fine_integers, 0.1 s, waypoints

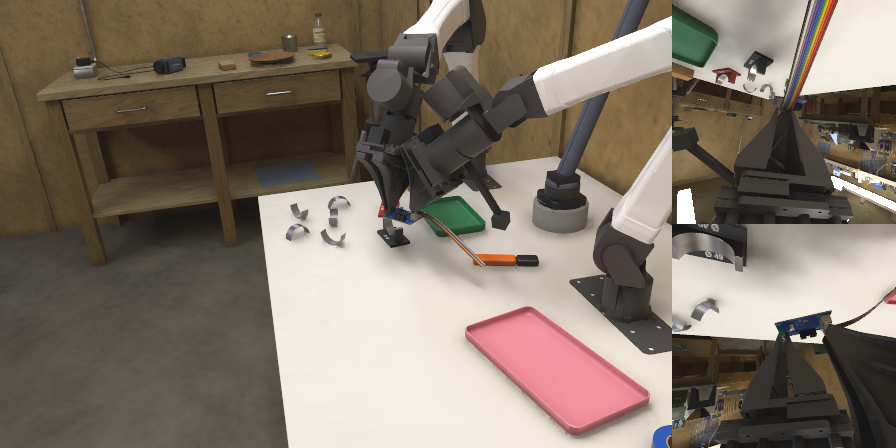R 347 48 109, 41 33 -85, -59 81 3, 6. L 309 88 118, 47 -61 -64, 81 59 3, 16. Camera 564 950 517, -12 -90 -43, -98 17 -8
34676,4798,10906,-8019,24893,2635,634,30865,8837,11798,10537,20469,-4651,1604

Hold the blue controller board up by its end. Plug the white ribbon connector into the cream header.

34715,4807,10929,-7976,24962,2604,0,31070,9013,11748,10144,20972,-5739,640
